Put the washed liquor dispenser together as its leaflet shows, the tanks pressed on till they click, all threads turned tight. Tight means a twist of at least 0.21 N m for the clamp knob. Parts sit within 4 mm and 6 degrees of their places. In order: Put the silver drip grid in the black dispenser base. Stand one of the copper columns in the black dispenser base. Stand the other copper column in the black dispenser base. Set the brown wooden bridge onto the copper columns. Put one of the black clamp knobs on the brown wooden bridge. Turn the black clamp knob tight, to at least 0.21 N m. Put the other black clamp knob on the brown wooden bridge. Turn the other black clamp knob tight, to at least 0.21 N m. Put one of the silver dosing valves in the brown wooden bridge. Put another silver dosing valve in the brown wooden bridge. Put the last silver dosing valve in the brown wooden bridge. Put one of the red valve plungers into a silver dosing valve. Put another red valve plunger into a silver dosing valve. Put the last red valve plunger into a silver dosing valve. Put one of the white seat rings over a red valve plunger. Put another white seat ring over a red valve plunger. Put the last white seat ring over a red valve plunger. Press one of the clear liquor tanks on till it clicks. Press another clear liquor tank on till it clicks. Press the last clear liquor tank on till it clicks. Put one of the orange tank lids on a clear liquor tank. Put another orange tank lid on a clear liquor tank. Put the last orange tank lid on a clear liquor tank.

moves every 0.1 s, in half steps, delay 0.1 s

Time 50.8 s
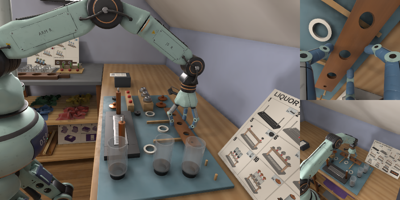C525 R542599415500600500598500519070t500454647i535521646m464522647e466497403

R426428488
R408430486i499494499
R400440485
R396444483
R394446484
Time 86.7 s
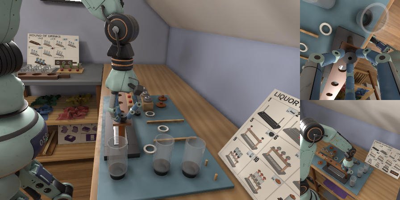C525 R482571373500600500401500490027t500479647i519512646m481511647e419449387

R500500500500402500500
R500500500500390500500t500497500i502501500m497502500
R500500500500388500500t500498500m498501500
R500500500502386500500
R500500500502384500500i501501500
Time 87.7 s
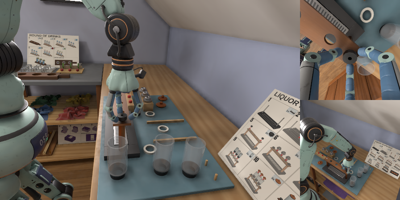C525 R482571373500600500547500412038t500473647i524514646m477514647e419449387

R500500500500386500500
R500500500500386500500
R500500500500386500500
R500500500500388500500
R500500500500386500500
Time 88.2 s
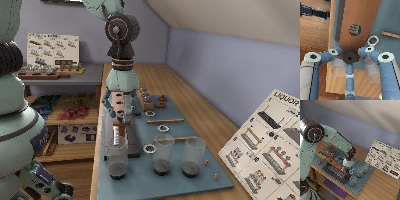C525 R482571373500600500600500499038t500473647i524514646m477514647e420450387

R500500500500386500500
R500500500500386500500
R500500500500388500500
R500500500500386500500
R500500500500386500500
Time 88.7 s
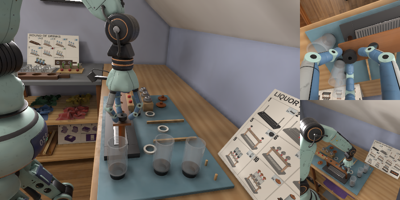C525 R482571373500600500550500587038t500473647i524514646m477514647e420450387

R500500500500388500500
R500500500500386500500
R500500500500386500500
R500500500500386500500
R500500500500394500500
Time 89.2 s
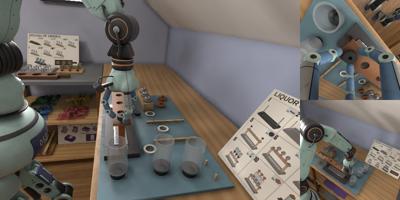C525 R482571373500600500448500585038t500473647i524514646m477514647e419449387

R500500500500434500500
hold
hold
hold
R500500500500504500500t500512500i491495500m510494500
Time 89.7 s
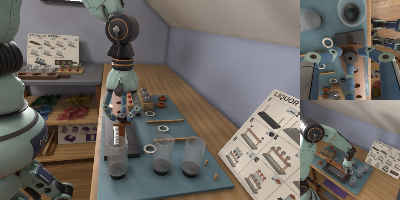C525 R482571373500600499412500548038t500473647i524514646m477514647e419449387

R500500500500506500500
R500500500500506500500t500507500i491494500m506496500
R498500500500508500500t500505498i495497498m506496497
R498500500500516500500t500515492i482490490m519489489
R500500500500530500500t500525486i472485480m529483479
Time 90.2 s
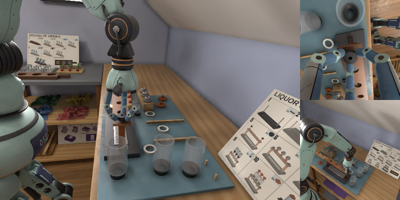C525 R482571373500600499415500553027t500479648i519511648m482511648e419449387

R500500500500560500500t500527484i469483477m532481476
R500498500500590500500
R500498502500602500500i469485479
R500498502500606500500
R500498502500606500500
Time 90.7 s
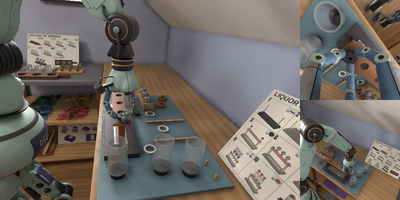C525 R482571373500600500462500593024t500481646i519509646m483511646e420450387

R500498502500608500500
R500498502500608500500
R500498502500606500500
R500498502500606500500
R502498502500606500500
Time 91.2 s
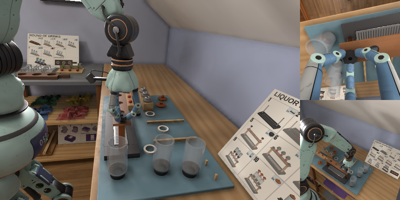C525 R482571373500600500558500582024t500481646i518509646m483511647e419449387

R502498500500606500500i469486479m530480477
R502498500500608500500
R502498500500608500500
R502498500500608500500
R502498500500606500500
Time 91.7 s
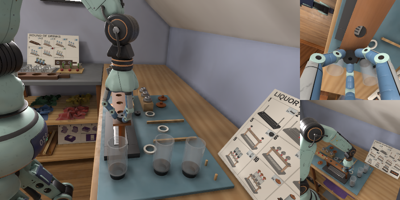C525 R482571373499600500600501495024t500481646i518510646m483510647e420450387

R502498500500606500500
R502498500500606500500
R500498498500604498500
R500498498500596498500
R500498498500586500500
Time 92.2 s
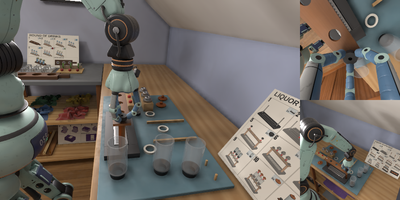C525 R482571373500600500551500414024t500481646i518509646m483510647e419449387

R500498498500576500500i468487478m530479476
R500498500500564500500
R500498500500554500500i466490478m528477477
R500498498500544500500
R500498498500526500500
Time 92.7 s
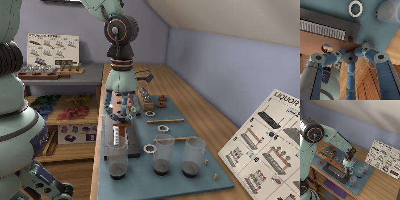C525 R482571373500600500487500401024t500481646i520508646m484512646e419449387

Rm527475477
hold
Ri465491478m526474477
R500498500500508500500
R500498498500538500500
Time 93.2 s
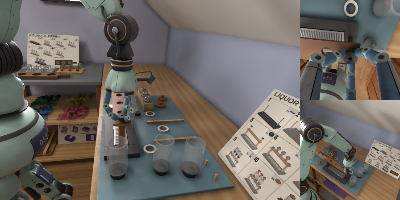C525 R482571373500600500476500403024t500481646i519509646m485513646e419449387

R502498498500566500500m525473477
R502498500500550500500i469486479
hold
R502498498500506500500
Ri470486479m524472477
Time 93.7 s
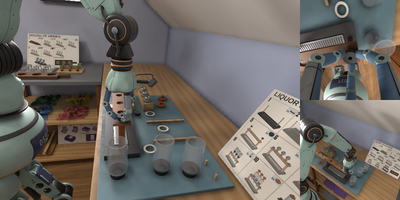C525 R482571373500600501447501415023t500481646i516512646m485512646e419449387

R502498500498502500500t500520490i476489486m522480483
R502498500498498500500t500507497i491496496m507492496
R502498498500496500500t500499500i501501500m499500500
Rt500497500i502502500m497501500
R502494500t500496500i504503500m496502500
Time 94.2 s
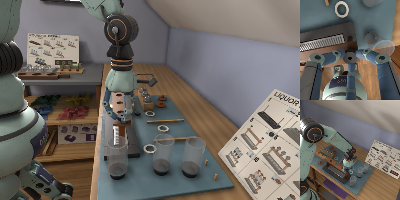C525 R482571373500600500448500415027t500479647i518512646m484514647e419449387

R500478502500502500500t500493499i508503500m492502499
R499464508t500493500i505501501m491501500
R504466536500494500500t500496500m494500500
R512476569500482500500i501499500
R515492601500462502500m500499500
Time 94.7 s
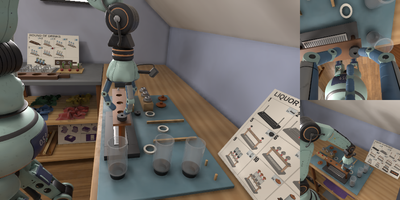C525 R483565378501600500451500413041t500471646i524515647m475515646e416448388

R517506619502442502500i501500500
R520512627504426502500
R520514627504414500500
R518520627504406500500
R518524625504404502500
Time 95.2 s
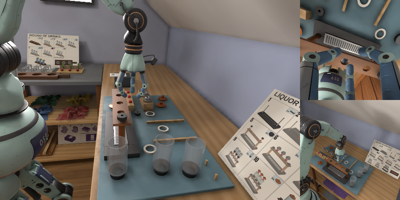C525 R488566411499600501512501401041t500471647i525514646m475514646e420450396

R519538619504406502500
R518558611506410499500
R514582591506420499500
R510598571506434499500
R507598544504456500500
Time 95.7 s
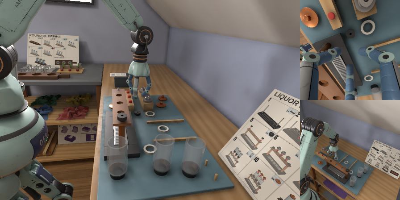C525 R492582439497600502580503440041t500471647i525514647m475514646e433460409

R504588522504472500500
R501564508
R500542500502496498500
R500522498
hold
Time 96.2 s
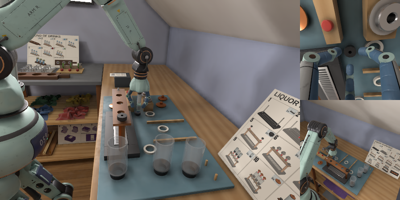C525 R493599444497600503590504456041t500471647i525514647m475514646e444470416

hold
hold
R500510500t500502499i497498499m502499499
R500522500t500506499i493496498m507496498
R500524500t500502499i497498499m502499499
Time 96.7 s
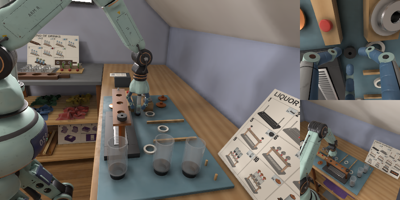C525 R493601444498600503590504456039t500472646i524514646m476514646e444471417

R500520500t500499501i502501501m499501501
R500514500
R500508500t500498501
R500504500
hold
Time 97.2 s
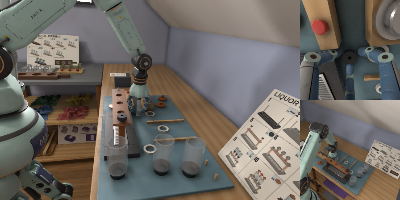C525 R493605444498600503590504456039t500472647i524514647m476514646e447474418

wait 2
Rt500512500i489494500m510494500
hold
Rt500506500i495497500m505497500
Rt500503498i494496497m505497497
Rt500507495i489493493m510494494
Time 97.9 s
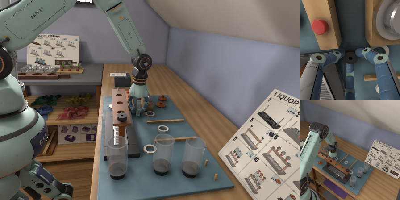C525 R493605444498600503590503456027t500479648i519511648m481511648e447474418

Rt500511494i485491491m514492492
Ri486492492
Ri487493493m513494494
hold
Rt500510496
hold
R500488500
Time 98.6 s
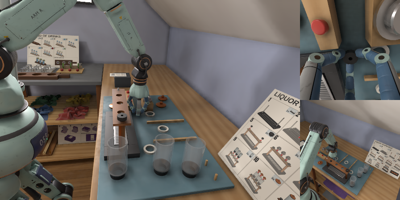C525 R493606444498600503590503456025t500480646i518510646m482510646e447474418

R500470500
R500440500
R496410498
R494396497
R490402497
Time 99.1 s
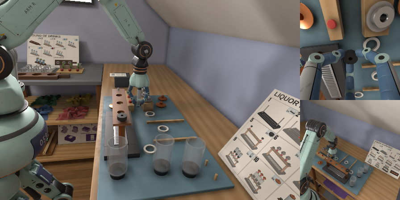C525 R493590444498600503590503456025t500480646i518510646m482510646e441467415

R488424497500486500500
R490452497500458500500
R492466497500428498500
R490472497500406498500
R488474497502394498500
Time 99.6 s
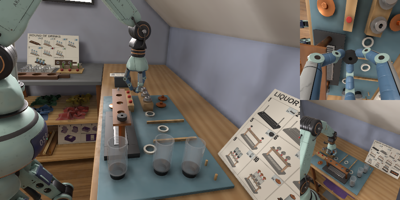C525 R490574443498600503600502493025t500480646i518510646m482510646e430458410

R485476496502390498500
R485476496502388498500
R483478496500388498500
R479482494500388498500
R477484492500388498500
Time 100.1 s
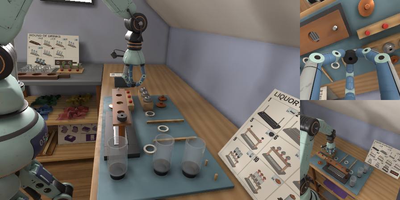C525 R486567442499600502557499582025t500480646i518510646m482510646e425454408

R475486493502390498500
R475488493502388498500
R475490491500390498500
R473492491498390498500
R473494493500390498500
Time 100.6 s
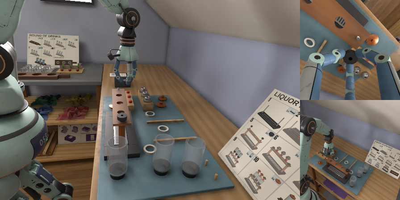C525 R479564439499600501457499590025t500480646i518510646m482510646e418450405

R473496493500390500500
R475500493500388500500
R475506493500388500500
R481514494500400498500
R490520497500420498500
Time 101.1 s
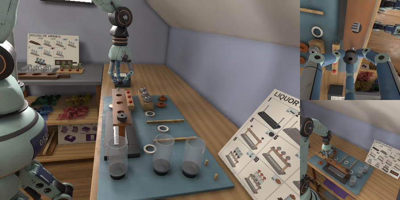C525 R472564438500600500400500509025t500480646i518510646m482510646e413448403

R496518498500446500500
hold
R500502500500496500500
R500500500
hold
R500500500500500500500
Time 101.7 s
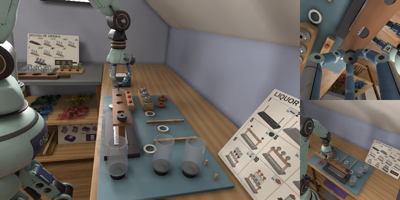C525 R471567437500600500403500477025t500480646i518510646m482510646e414448403

R500504500
R500508500
R500510500i487491493m513495494
R500510500
R500512500
R500510500
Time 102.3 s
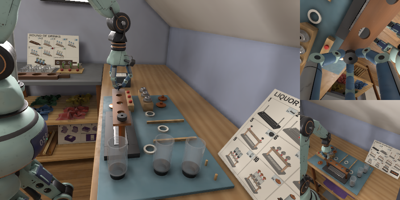C525 R471569437500600500403500477025t500480646i519510646m482511646e415449404

hold
hold
R500502500500548500500
R500500500500598500500
R500500500500618500500t500509496i486493493m512493494
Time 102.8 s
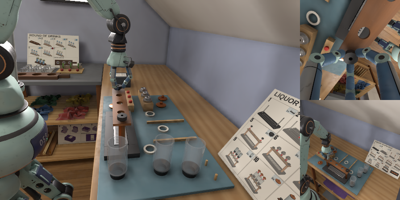C525 R471570437500600500401500490025t500480646i519510646m483511646e415449404

R500500500500616500500
R500500500500616500500
R500500500500618500500
R500500500500618500500
R498502500500616500500
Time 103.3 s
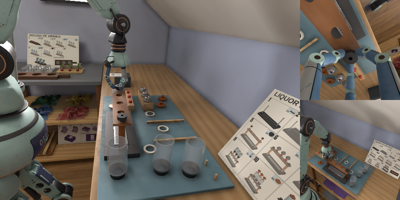C525 R471570437500600500446500584025t500480646i519510646m483511646e415449404

R498502500500618500500
R500500500500618500500i485494494m512493494
R500500502500618500500
R500502502500618500500
R500502502500618500500
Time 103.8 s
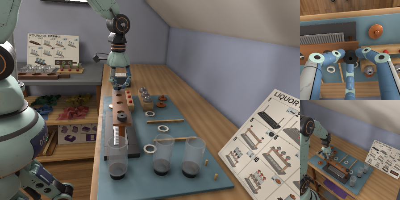C525 R471570437500600500550500587025t500480646i519510646m482510646e415449404

R500502502500616500500
R502502502500618500500
R502502502500618500500
R502502502500618498500
R502502500500616498500
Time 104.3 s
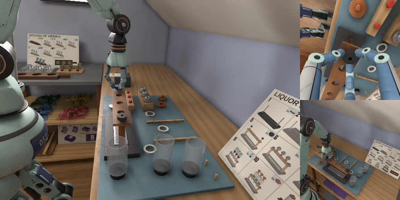C525 R470571437499600500600501494025t500479646i518510646m482510646e416449404

R502502500500618500500
R502502500500620500500
R502502500500618500500
R502502500500618498500
R502502500500618498500
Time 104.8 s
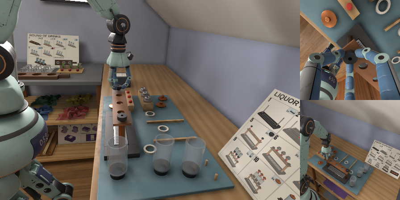C525 R470571437500600500540500408025t500479646i518510646m482510646e416449404

R502502500500616500500
R502502500500618500500
R502502500500610500500
R502502500500566500500
R500502500500524500500
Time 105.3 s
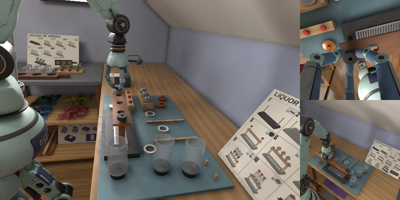C525 R471571437500600500438501422025t500480646i518510646m482510646e415449404

hold
hold
R502502500500496502500t500507497i490495495m510495495
R502502498500490502500t500503499i497498499m503498499
R500502498500474500500t500499500i501500500m499501500
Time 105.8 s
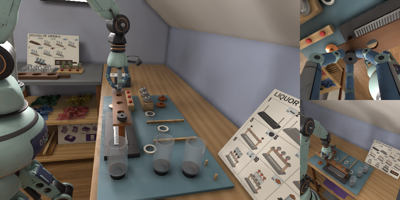C525 R471571437500600500430500429025t500480646i518510646m482510646e415449404

R500502500500456500500t500497500i503501500m498502500
R500502500500426500500t500495500i505502500m497503500
R500500500500398500500
R500498500500386500500
R500498500500386500500t500498500m499501500
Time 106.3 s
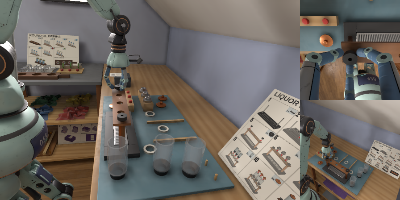C525 R471571437500600500477500403034t500475646i522513646m478512646e416449404

R500500500500388500500i501501500m499501500
R500500500500386500500
R500500500502386500500
R500500500502386500500
R500500500500386500500
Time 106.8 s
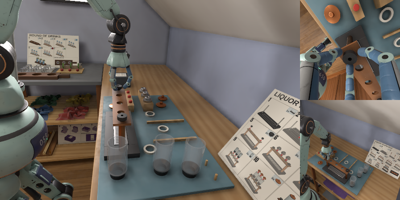C525 R471571437500600500574500433038t500473646i523514646m477513646e415449404

R500500500500386500500
R500500500500386500500
R500500500500388500500
R500500500500388500500
R500500500500386500500
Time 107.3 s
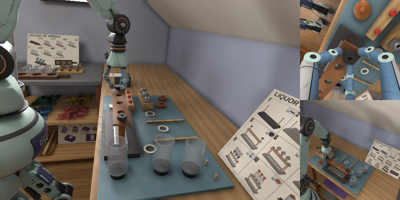C525 R471571437500600500594500533038t500473646i523514646m477513646e415449404

R500500500500386500500
R500500500500386500500
R500500500500388500500
R500500500500386500500
R500500500500386500500
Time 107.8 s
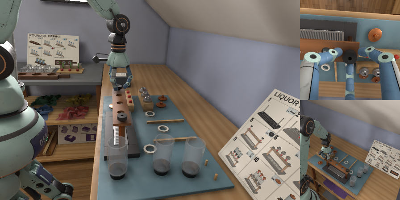C525 R471571437500600500517500599038t500473646i523514646m477513646e415449404

R500500500500386500500
R500500500500386500500
R500498500500388500500
R500498500500386500500
R500500500500386498500
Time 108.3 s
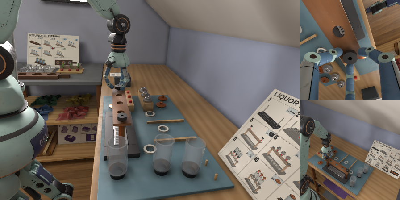C525 R471570437500600500422500562038t500473646i523514646m477513646e415449404

R500500500500386500500
R500500500500394500500
R500500500500432500500
R500500500
hold
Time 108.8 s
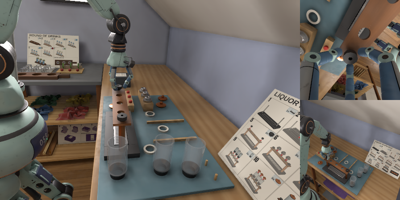C525 R471570437500600500403500475038t500473646i523514646m477513646e415449404

hold
R500500500500504500500t500504500i496498500m504498500
R500500500500508500500
R500500500500516500500i496498500
R500500500500528500500t500504500i496497500m504498500
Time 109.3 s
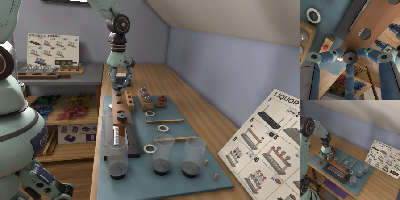C525 R471570437500600500403500476033t500476646i521513646m479512646e415449404

R500500500500562500500t500501500i498498499m502499499
R500500500500598500500t500504498i494496497m507496497
R500500500500614500500t500507497i489495495m510494495
R500500500500614500500t500509496i487495494m511493495
R500500500500614500500m510493495
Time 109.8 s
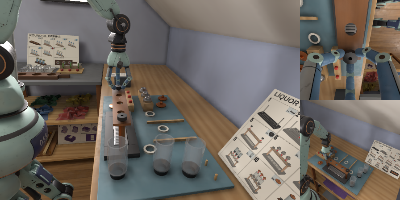C525 R471570437500600500409500541026t500479646i519509646m482511646e415449404

R500500500500616500500
R500500500500618500500
R500500502500616500500i487497495m510493495
R500498502500616500500
R502498500500616500500
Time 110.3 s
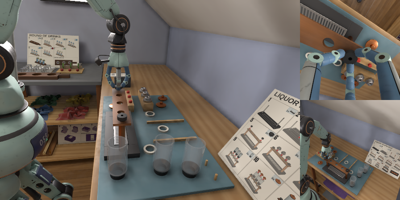C525 R471571437500600500494500600025t500479645i519509645m482511645e415449404

R502500500500614500500
R502500502500614500500
R502500502500616500500
R502500500500616500500
R502500500500616500500
